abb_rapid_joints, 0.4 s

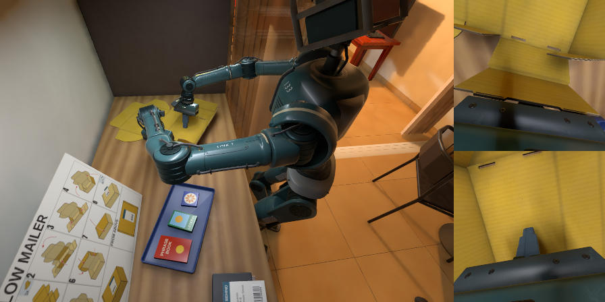R joints 70 14 -82 60 83 -72 -52, 555 -30 17, -1 27 -96, 100 9 2, 0. L joints 84 37 -99 80 94 -71 -43, 531 185 59, 1 -14 -99, -100 -8 0, 0. Torso joints 408. Base. Camera 84 661 743, 22 -63 -74, -92 -39 6
T_ROB_R: MoveAbsJ [69.6,13.9,-81.7,59.6,83.3,-72.4,-52.3], vmax, fine, tool0;
T_ROB_R: g_MoveTo 0.0;
T_ROB_L: MoveAbsJ [84.2,37.2,-99.4,80.1,93.6,-70.9,-43.2], vmax, fine, tool0;
T_ROB_L: g_MoveTo 0.0;
Set_torso [407.8];
Set_base [0.0,0.0,0.0];

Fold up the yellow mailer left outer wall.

T_ROB_R: MoveAbsJ [68.3,13.1,-82.2,57.8,83.3,-71.6,-53.4], vmax, fine, tool0;
T_ROB_R: g_MoveTo 0.3;
T_ROB_L: MoveAbsJ [81.6,36.1,-94.7,79.6,100.4,-65.0,-46.3], vmax, fine, tool0;
Set_base [0.0,-0.2,0.0];
